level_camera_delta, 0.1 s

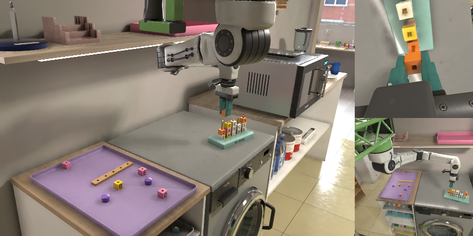R 229 467 1329, 0 100 0, 66 0 -75, 23. Base. Camera 624, 1 35 94, 100 -3 0

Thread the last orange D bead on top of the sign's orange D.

R498502499500500500491 B500500500
